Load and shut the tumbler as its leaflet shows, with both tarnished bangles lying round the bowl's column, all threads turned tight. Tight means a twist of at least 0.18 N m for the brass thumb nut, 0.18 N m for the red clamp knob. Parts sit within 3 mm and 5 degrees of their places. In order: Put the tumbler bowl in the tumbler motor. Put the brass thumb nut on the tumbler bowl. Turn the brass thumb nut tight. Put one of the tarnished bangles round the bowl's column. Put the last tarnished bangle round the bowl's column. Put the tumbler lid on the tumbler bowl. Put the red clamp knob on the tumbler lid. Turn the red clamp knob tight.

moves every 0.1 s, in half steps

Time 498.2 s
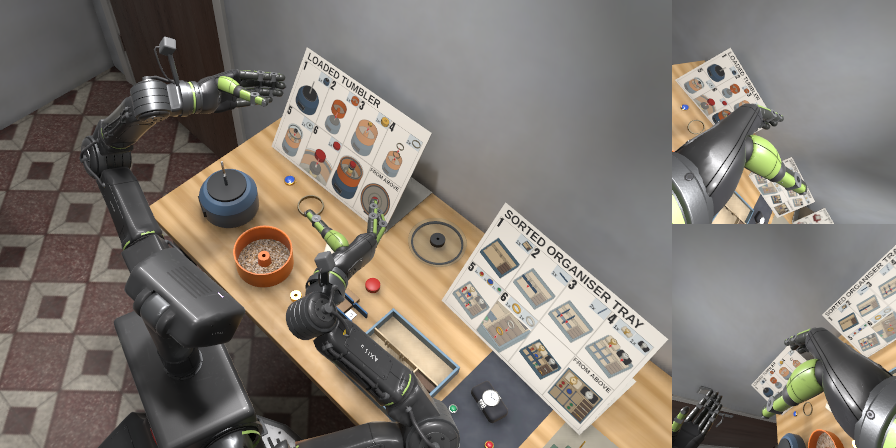C555 R499758437475507596596513524096t515488623i521606624m504606625r487607622l472604602e534801353 L468744498597502477480459411096t515512623i521394624m504394625r487393622l472396602e375794504

R500498498 L500498498
R504500496496496500500
R512504491490490499500
R527510487480478497500
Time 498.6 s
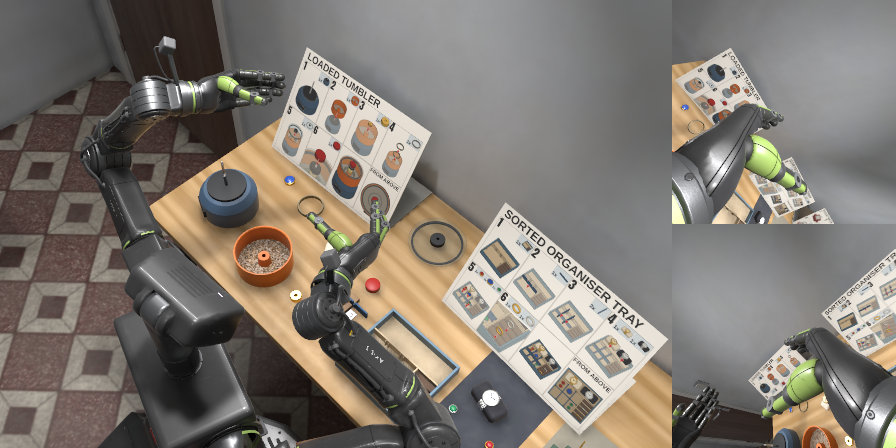C555 R501759437470513594595514529096t515488623i521606624m504606625r487607622l472604602e535802351 L468744498597502477480459411096t515512623i521394624m504394625r487393622l472396602e375794504

R541516482468466496500
R549520477460456492500
R545520480457452486500 L502498496
R541518482457450482500
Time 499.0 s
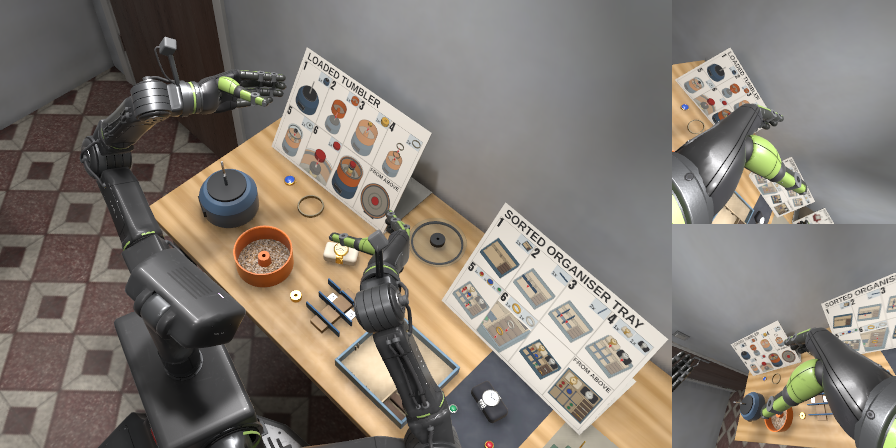C555 R510765432445541572583520552096t515488623i521606624m504606625r487607622l472604602e536804345 L468744497597502477480459411096t515512623i521394624m504394625r487393622l472396602e375794504

R537516484459450480500
R531516486459450476500
R529516488460450472500
R527514489462450470500e479432523
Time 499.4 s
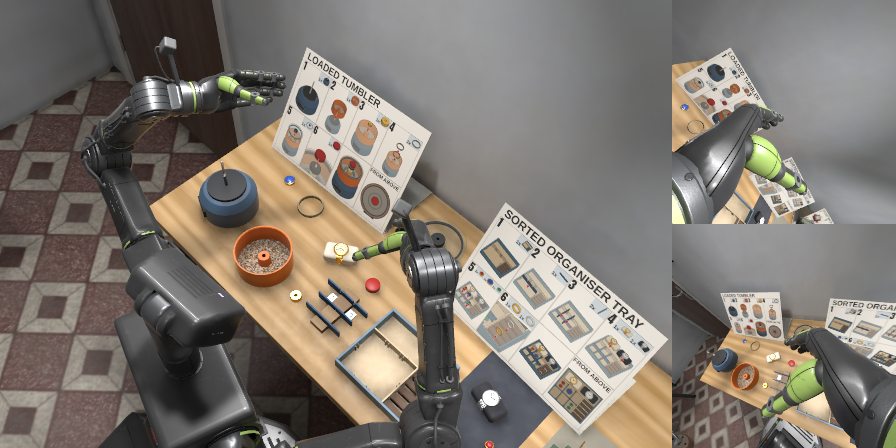C555 R516769428435569532563526573096t515488623i521606624m504606625r487607622l472604602e534795350 L468745498597502477480459411096t515512623i521394624m504394625r487393622l472396602e375794504

R525514489466450468500e475420511
R523512487470450464500e469418512
R521512487472450461500e463424518
R519512487474452459500e461430518
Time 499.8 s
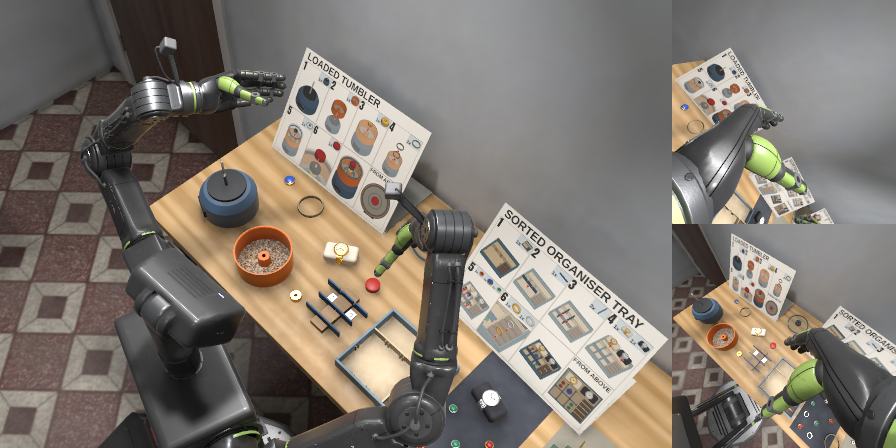C555 R522773425451587493541530586096t515488623i521606624m504606625r487607622l472604602e527779353 L468744498597502477480459411096t515512623i521394624m504394625r487393622l472396602e375794504

R519512487478452457500e463438514
R519512487482450457500e466446506
R519514485484450455500e472454495
R517516483488450455500e479464483
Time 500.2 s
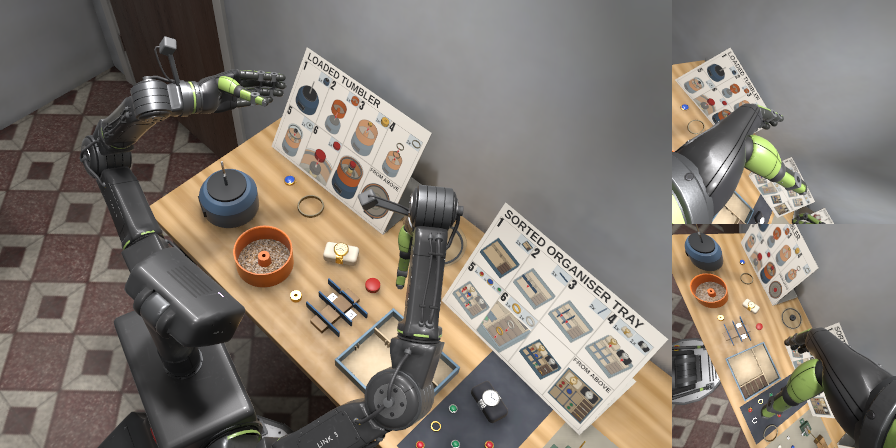C555 R528777422489594468518533593096t515488623i521606624m504606625r487607622l472604602e520767355 L468744498597502477480459411096t515512623i521394624m504394625r487393622l472396602e375794504

R517516483491450452500e491480476
R519516481495450452500e502494468
R521518479498450454500
R523522477502452454500
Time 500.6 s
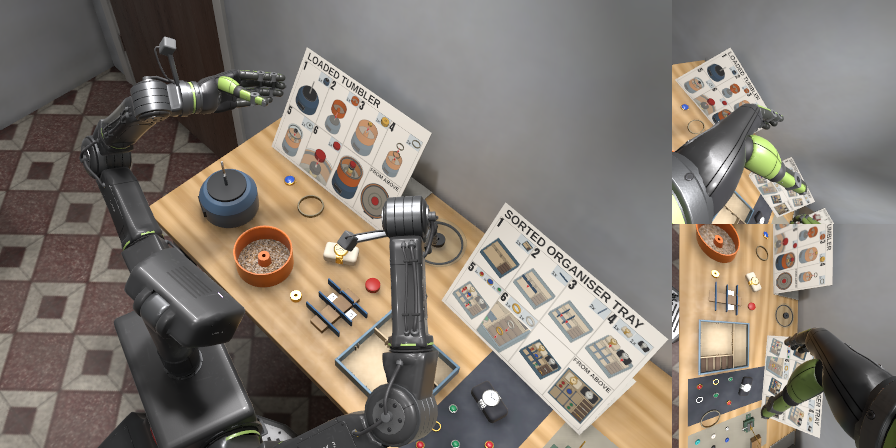C555 R534781418534589469495534594096t515488623i521606624m504606625r487607622l472604602e520765348 L468744498597502477480459411096t515512623i521394624m504394625r487393622l472396602e375794504

R525522475506452454500
R526526471510450455500
R530528468514450455500
R534528468516452457500
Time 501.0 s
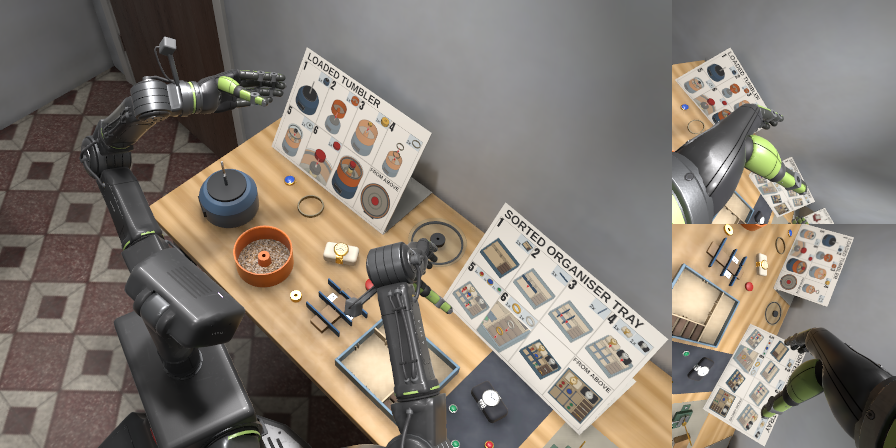C555 R541786413569572495473533591096t515488623i521606624m504606625r487607622l472604602e526772331 L468744498597502477480459411096t515512623i521394624m504394625r487393622l472396602e375794504

R536528468516456461500
R531526472514464469500
R521518479511474479500
R511508489507486490500
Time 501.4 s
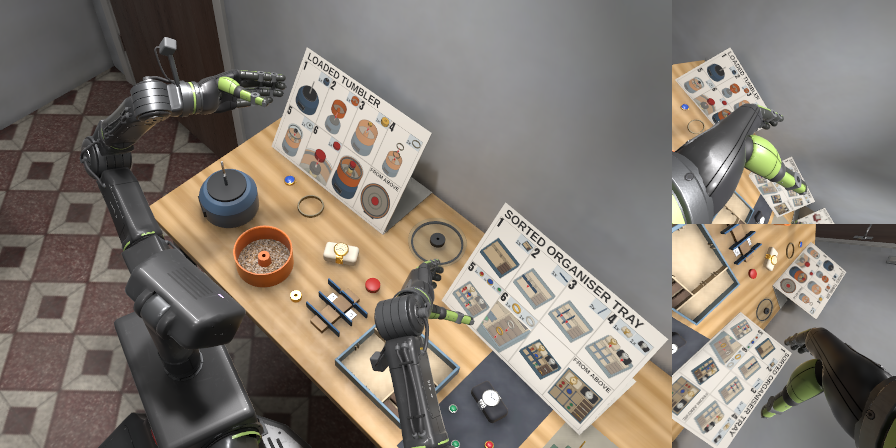C555 R548790409581556519458531585096t515488623i521606624m504606625r487607622l472604602e529784316 L468744497597502477480459411096t515512623i521394624m504394625r487393622l472396602e375795504

R504504496
R500500498
hold
hold
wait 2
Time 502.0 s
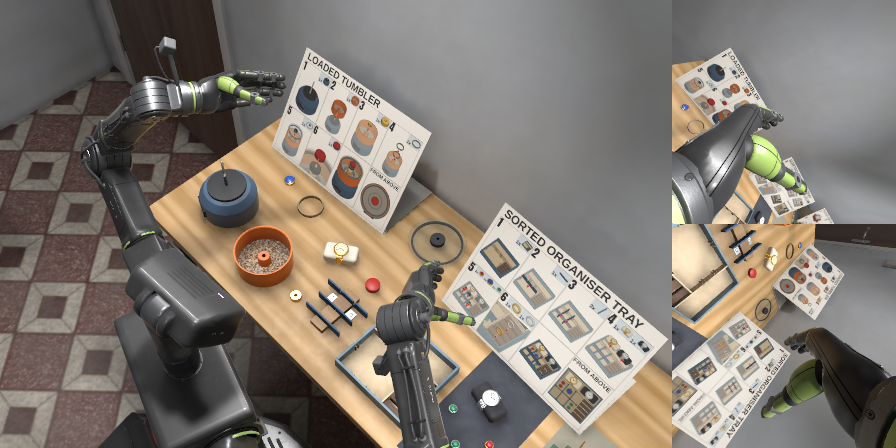C555 R548791409581555520458531585096t515488623i521606624m504606625r487607622l472604602e529786314 L468744498597502477480459411096t515512623i521394624m504394625r487393622l472396602e375795504

R502498496
hold
hold
R500498496
B501501504
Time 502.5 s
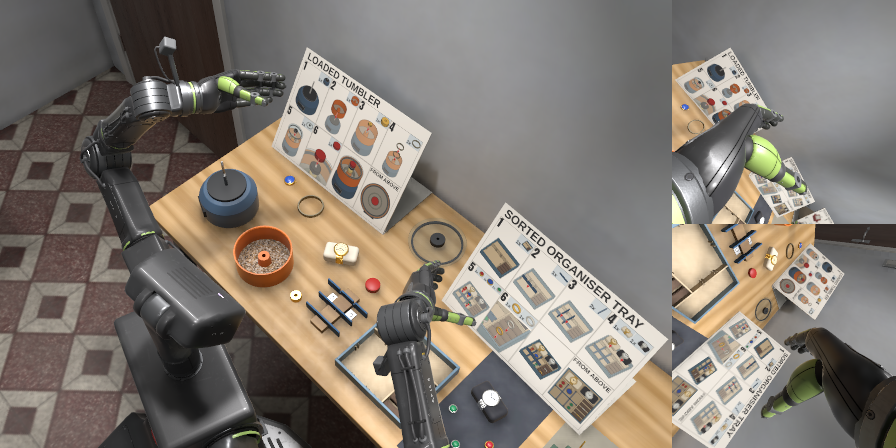C555 R548791409581555520458531585096t515488623i521606624m504606625r487607622l472604602e529786314 L468744498597502477480459411096t515512623i521394624m504394625r487393622l472396602e375794504

B502502513
B504504526
B505506539
B507509551
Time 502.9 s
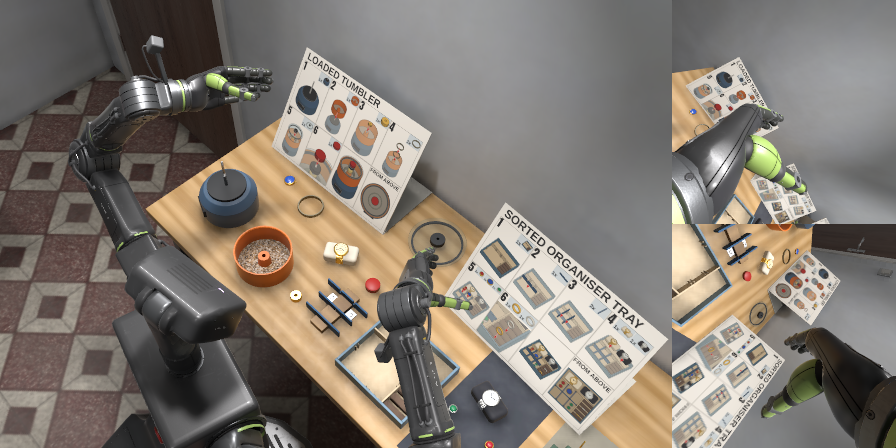C555 R546791419579555526452530582096t515488623i521606624m504606625r487607622l472604602e534786323 L460744502599502484486459410096t515512623i521394624m504394625r487393622l472396602e367794502

B509511560
B510512568
B510512573
B510513576
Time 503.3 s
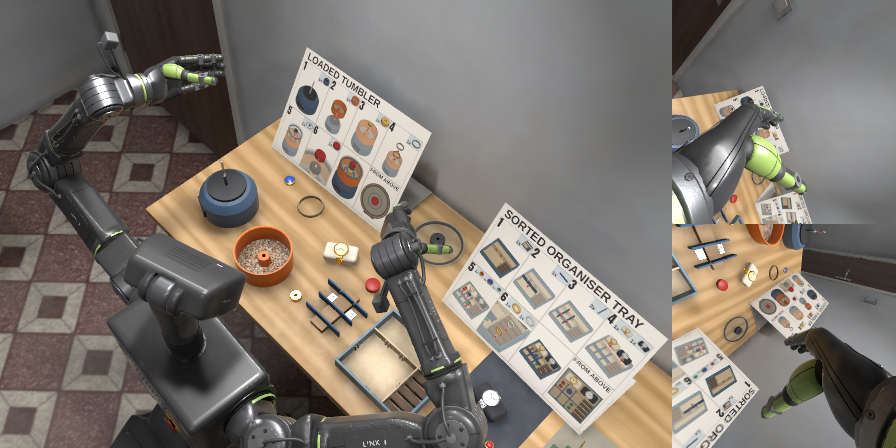C555 R537791449573555541437531571096t515488623i521606624m504606625r487607622l472604602e545786352 L437745513600502503504459409096t515512623i521394624m504394625r487393622l472396602e346794494

B510513576
B510513575
B510513572
B509511564
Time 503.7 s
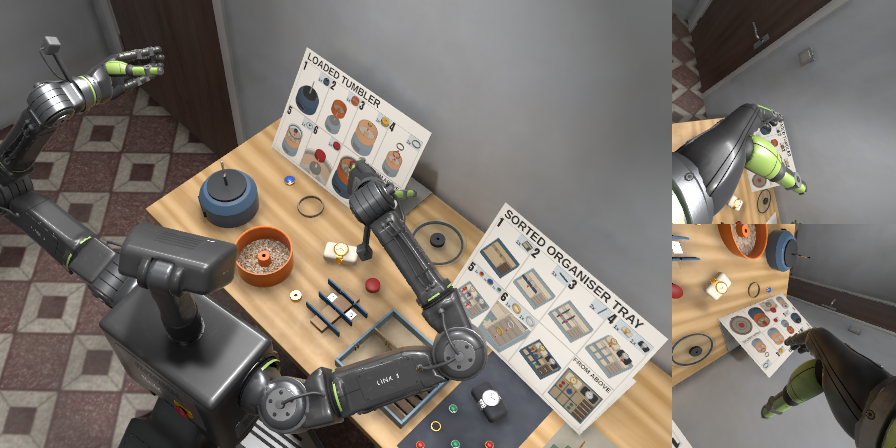C555 R523791476563555554424531557096t515488623i521606624m504606625r487607622l472604602e549786387 L411744519597502523522459412096t515512623i521394624m504394625r487393622l472396602e324795481

B508509555
B507508546
B505506534
B503503521
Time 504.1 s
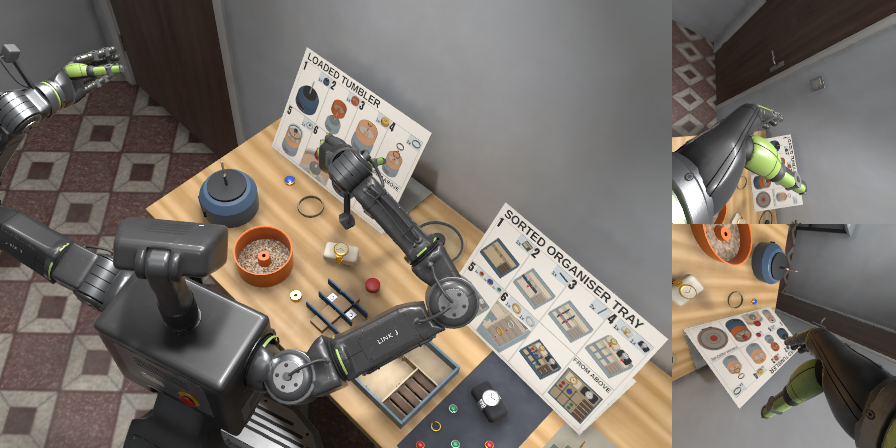C555 R507791497553555564415531544096t515488623i521606624m504606625r487607622l472604602e548786408 L389744520592502539536459416096t515512623i521394624m504394625r487393622l472396602e311794470

hold
hold
hold
hold
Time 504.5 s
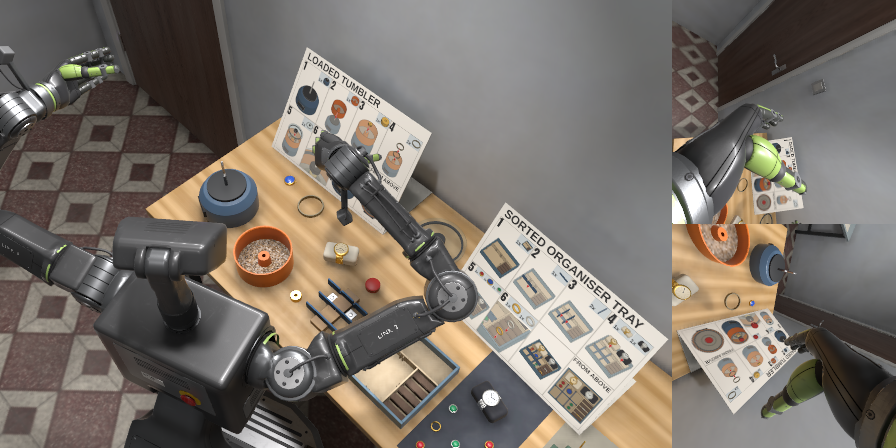C555 R505791498552555565415531543096t515488623i521606624m504606625r487607622l472604602e548786410 L388744520592502540538459417096t515512623i521394624m504394625r487393622l472396602e310794469

hold
hold
L502498498r500503501
Li501500500m501500500r500525500l501510505
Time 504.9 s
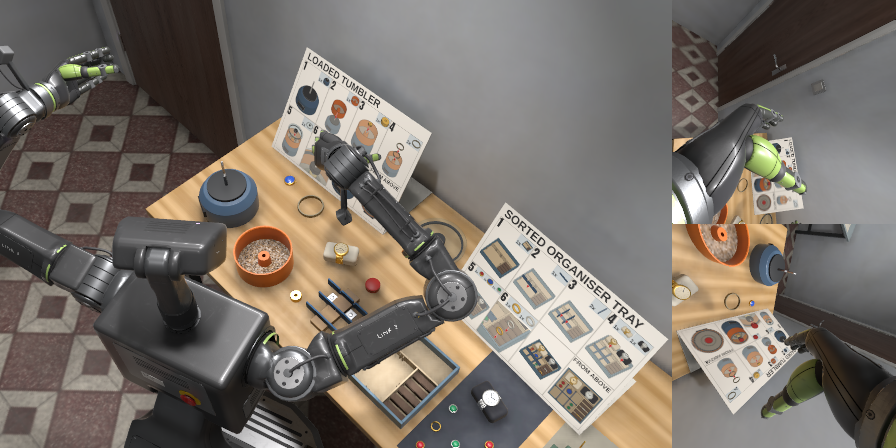C555 R505791498552555565415531543096t515488623i521606624m504606625r487607622l472604602e548786410 L388745520592502540537459417096t515512623i521394624m504394625r487394622l472396602e310794469

Li502500500m502500500r501555484l504540505
Li502500500r502558458l507562483
Lr502537446l506551456
Lr501512463l503523457
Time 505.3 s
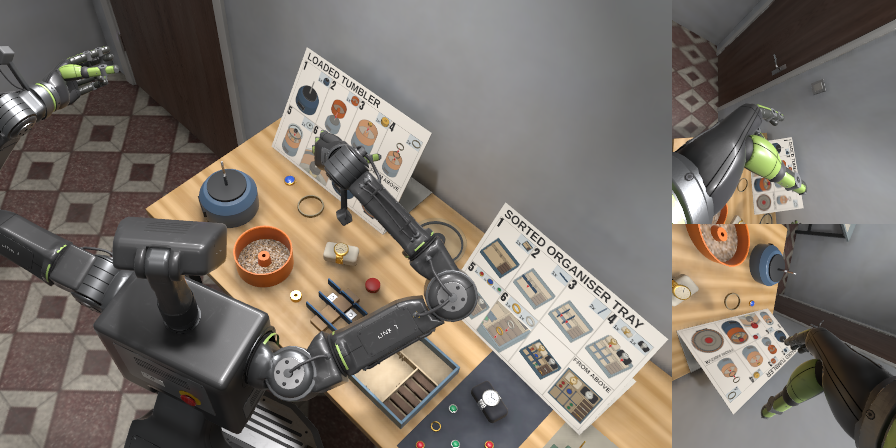C555 R505791498552555565415531543096t515488623i521606624m504606625r487607622l472604602e548786410 L388744520592502540537459417096t515512623i523395624m506394625r489459582l478459586e310794469

Lr501501485l500502475
Ll500499494
Lr500500499l501500498
Lr500500499l501500498
L500502500
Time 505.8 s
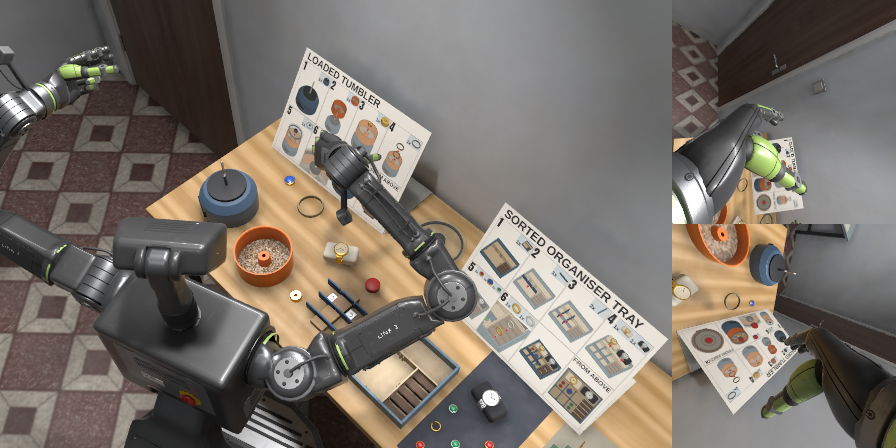C555 R505791498552555565415531543096t515488623i521606624m504606625r487607622l472604602e548786410 L388744520592502540537459417096t515512623i523394624m506394625r490460566l479462561e310794469

L498506502498500498500
L494510506496500496500
L492514508496502496500
L493518510494502496500
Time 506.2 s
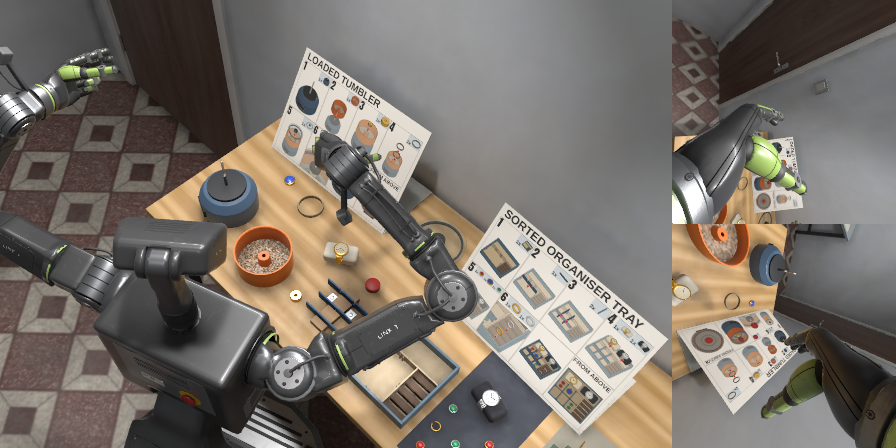C555 R505791498552555565415531543096t515488623i521606624m504606625r487607622l472604602e548786410 L387746521592501540537457418096t515512623i523394624m506394625r490460566l479462560e310798470

L493522512494502496500e496522500
L495526514492504494500e496528502
L497528514492506492500e498534508
L501534516490506493500
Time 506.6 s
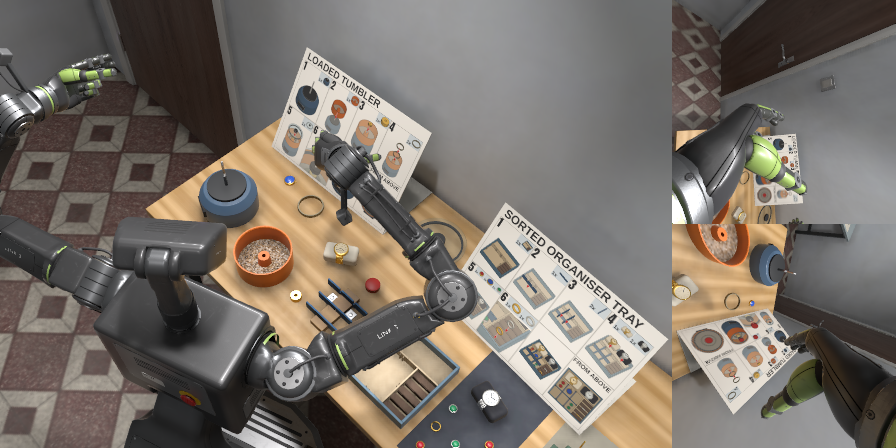C555 R505791498552555565415531543096t515488623i521606624m504606625r487607622l472604602e548786410 L385753525593499537532450419096t515512623i523394624m506394625r490460566l479462560e310804471

L509536516490508493500
L517538515490512495500
Re500500500 L525540515490514495500e513540525
L533540512490516495500e520544535
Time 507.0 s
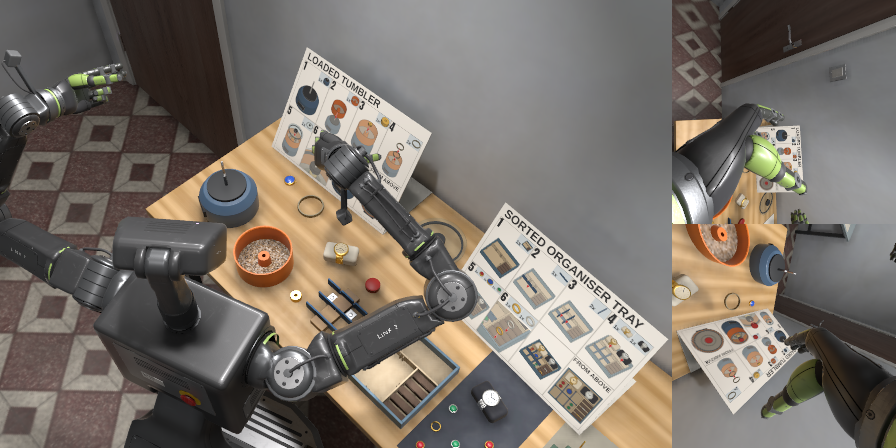C555 R505791498552555565415531543096t515488623i521606624m504606625r487607622l472604602e548786410 L388761528595497530523442422096t515512623i523394624m506394625r490460566l479462560e312812475

L544538508490520495500e524536535
L558540505490522497500e528532537
L570534498492524496500e536530544
L580530490494528498500e543524548
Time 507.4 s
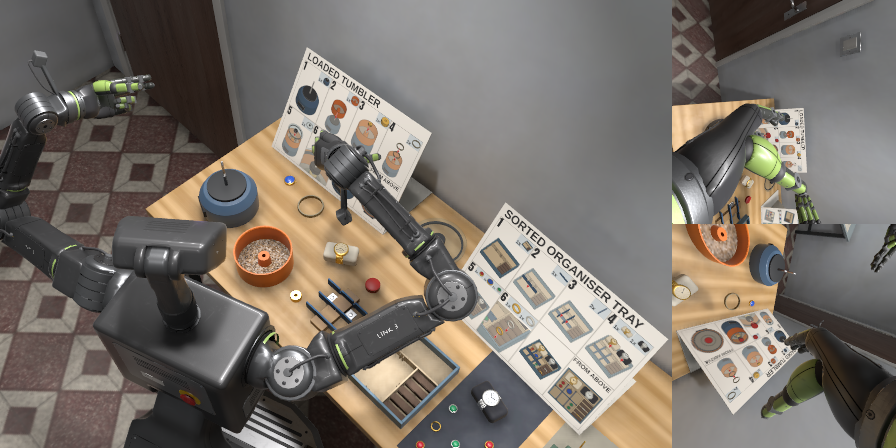C555 R505791498552555565415531543096t515488623i521606624m504606625r487607622l472604602e548785410 L400770529599495514508436423096t515512623i523394624m506394625r490460566l479462560e318819484

L589528481494530502500e549520552
L599524471496532504500e555508553
L608520458498534506500e555502551
L611518446503536510500e563492553
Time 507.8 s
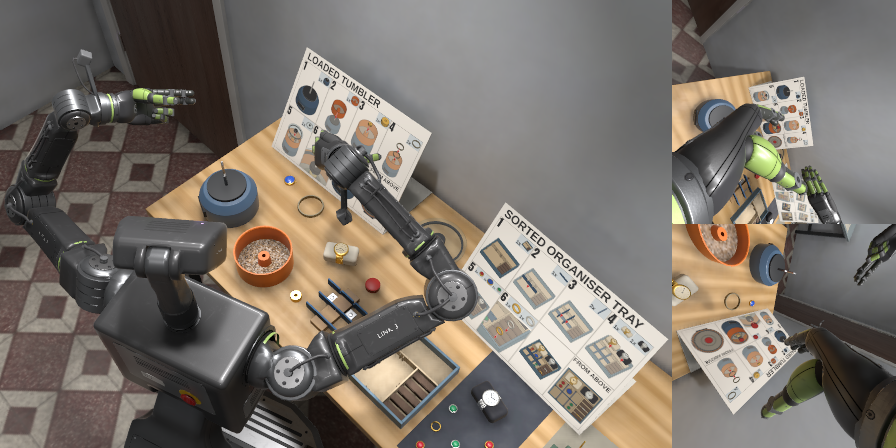C555 R505791498552555565415531543096t515488623i521606624m504606625r487607622l472604602e548785410 L420776522600498490492434426096t515512623i523394624m506394625r490460566l479462560e329822495

L613516434505538512500e567480551
L612516426507538516500e567468547
L608518416509538520500e572460544
L601522409513536521500e572450538
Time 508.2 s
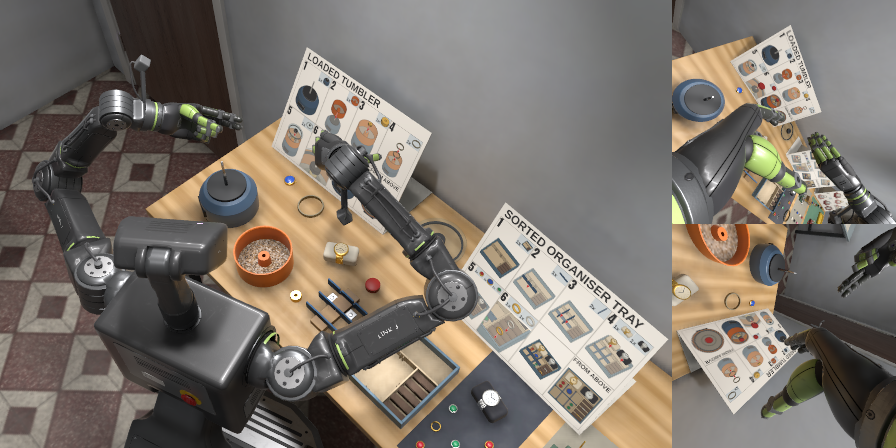C555 R505791498552555565415531543096t515488623i521606624m504606625r487607622l472604602e548786410 L444780506592511463478435427096t515512623i523394624m506394625r490460566l479462560e344816505

Re500500500 L593528403517534525500e570442530
L585536401519532527500e569432522
L573542404522528531500e569424514
L561550409524526533500e566422507
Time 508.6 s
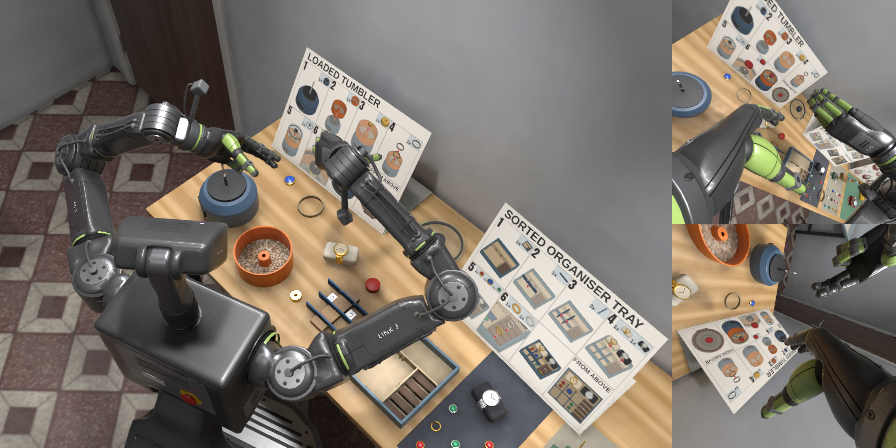C555 R506791498552555565415531543096t515488623i521606624m504606625r487607622l472604602e548785410 L462789485576535446473440424096t515512623i523394624m506394625r490460566l479462560e359801511

L548556419526524533500e562420497
L536562432528520535500e558418489
L527566443530516534500e555416481
L516568457530512534500e551416471
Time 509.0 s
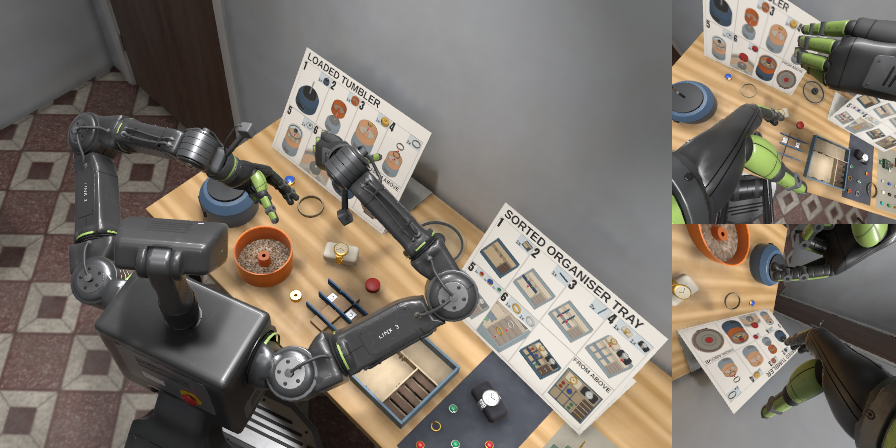C555 R506791498552555565415531543096t515488623i521606624m504606625r487607622l472604602e548785410 L469802472558560445475448418096t515512623i523394624m506394625r490460566l479462560e372784509

L505564472530508534500e544418466
L495562486530504534500e540422460
L490558499530500532500e536428456
L485552511530498530500e534432452
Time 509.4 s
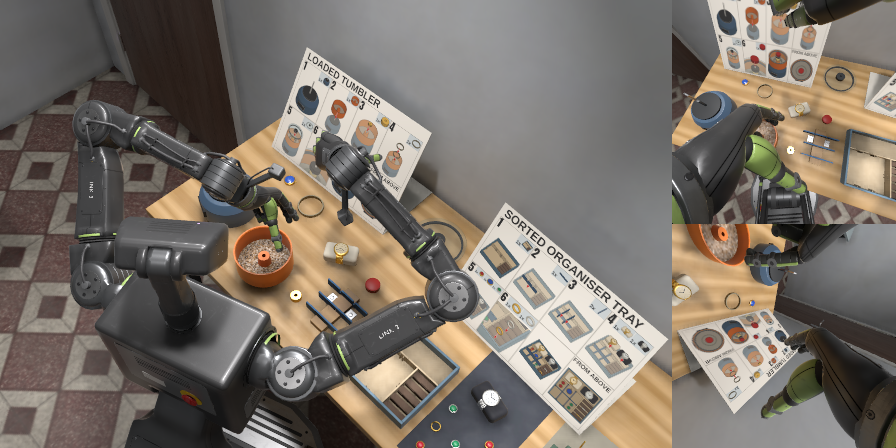C555 R506791498552555565415531543096t515488623i521606624m504606625r487607622l472604602e548786410 L469819468534585460483464408096t515512623i523394624m506394625r490460566l479462560e381767500

L479544519529498526500e528438452
L475536527529496524500e523444451
L472528532527492525500e521450449
R498498498 L470520534525492523500e519456451
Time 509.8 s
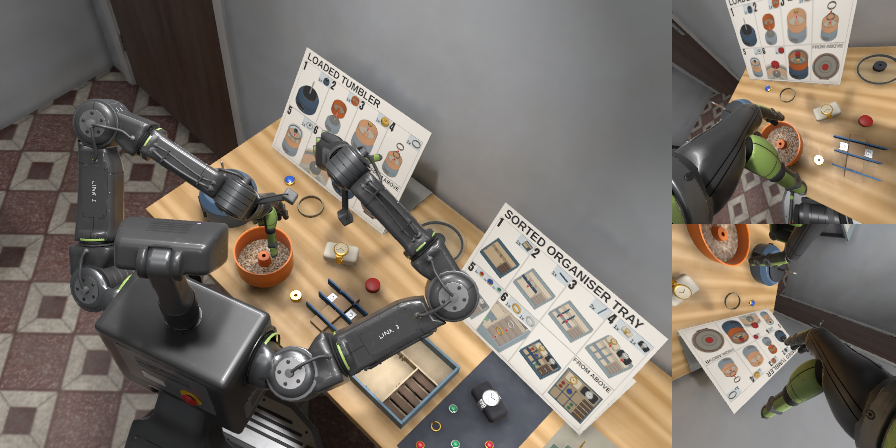C555 R506791498552555565415531543096t515488623i521606624m504606625r487607622l472604602e548786410 L463828475518596480492481402096t515512623i523394624m506394625r490460566l479462560e386755490

L472514534523492519500e516462455
L472510534521492515500e514466457
L474506531519492513500e512472461
L475500527515492511500e510476465
